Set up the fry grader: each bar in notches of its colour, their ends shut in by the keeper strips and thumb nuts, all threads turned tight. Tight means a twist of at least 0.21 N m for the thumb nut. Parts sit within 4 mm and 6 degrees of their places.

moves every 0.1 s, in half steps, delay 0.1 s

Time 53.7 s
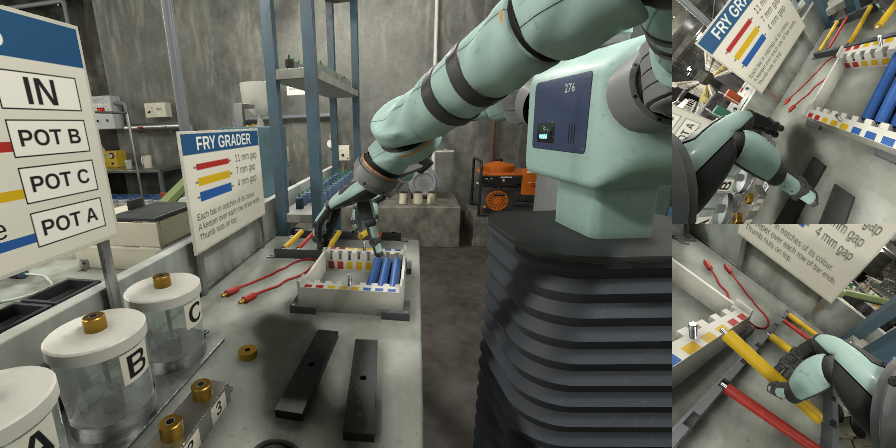C515 R518572492498597477402503522012t513526604i518551606m503551605e579494552 L505549387500600500585500448081t513510603i518411604m503410605e561475316

R491448420504496473500
R486472402505496471500
R484488394505496468500
R487498392504496466500
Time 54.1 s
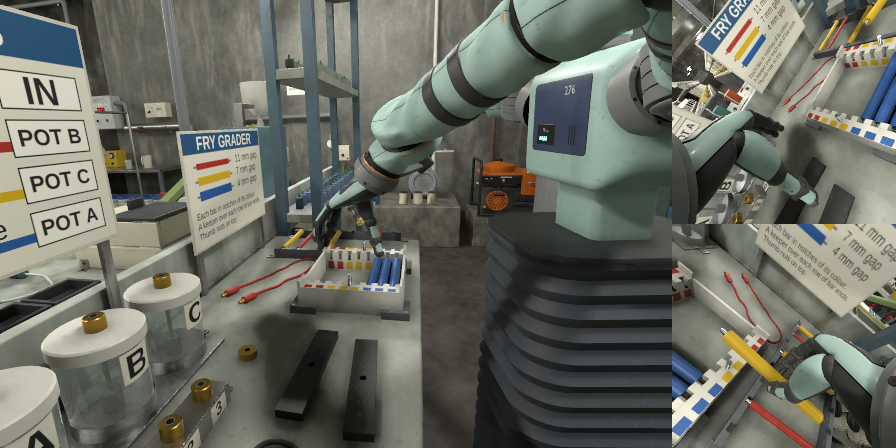C515 R517560479512597480403516519012t513526604i518551606m503551605e566486542 L505549387500600500585500448081t513510603i518411604m503410605e561475316

R489498391504496469500
R488498393504496469500
R489502398504496469500
R491524413503496472500
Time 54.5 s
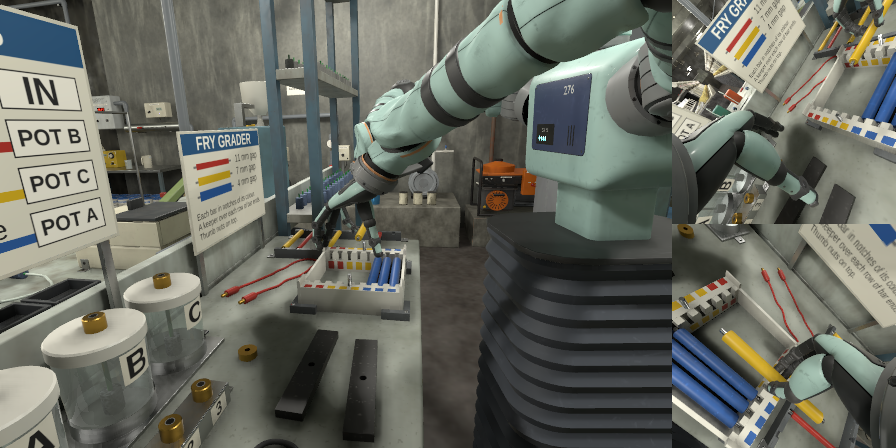C515 R514560452540590485411542518012t513526604i518551606m503551605e549486519 L505549387500600500585500448081t513510603i518411604m503410605e561475316

R494546432503496479500
R497554462501498487500
R501550490501500494500
R502528503
